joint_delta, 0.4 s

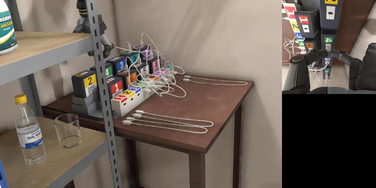R joints 29 76 41 72 112 -56 -142, 870 -150 189, 2 -21 -98, 99 -10 4, 4, tips 0 -15 158, 30 121 161, 0 12 161, -30 123 159. Torso joints 821. Base. Camera 191 822 484, 43 -82 -37, -90 -43 -9

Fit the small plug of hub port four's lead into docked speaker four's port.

R500501500500499501500496t500514491i500499501m500476484r500500500
